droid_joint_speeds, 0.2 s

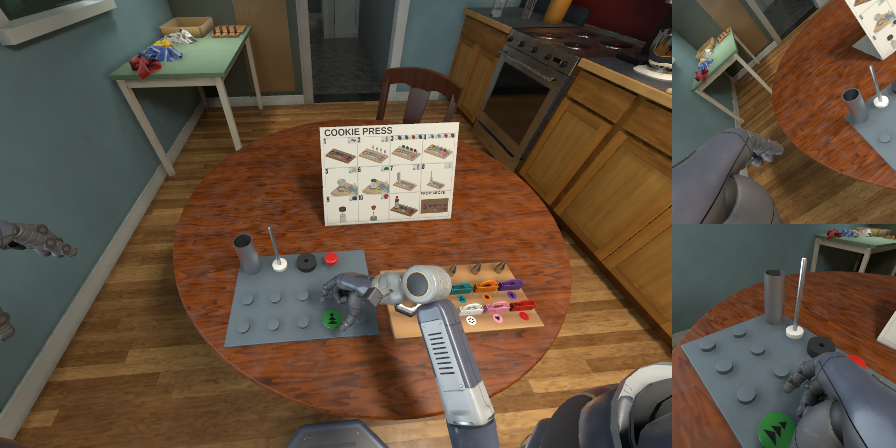R joints 48 3 -54 109 42 -81 -8, 385 -21 809, -25 47 -85, 86 50 3, 44, tips 15 6 125, 15 87 125, 6 43 74, -10 40 66, -22 39 59. L joints 96 77 -40 122 91 -104 19, 322 370 1082, 0 0 -100, -100 0 0, 96, tips 15 12 123, 21 -106 124, 4 -106 125, -13 -107 122, -28 -104 102. Torso joints 530. Base. Camera 111 -5 1391, 68 -6 -73, -8 -100 0

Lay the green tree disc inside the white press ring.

[0.04, -0.20, 0.05, -0.18, -0.07, 0.13, -0.31, 0.59, 0.000, 0.017, 0.000, 0.000, -0.019, 0.000, 0.000, 0.000, 0.000, 0.000, 0.000, 0.000, 0.000, 0.000, 0.000, 0.00, 0.00, 0.00, 0.00, 0.00, 0.00, 0.00, 0.00, 0.000, 0.000, 0.000, 0.000, 0.000, 0.000, 0.000, 0.000, 0.000, 0.000, 0.000, 0.000, 0.000, 0.000, 0.000, 0.000, 0.000, 0.000, 0.00]
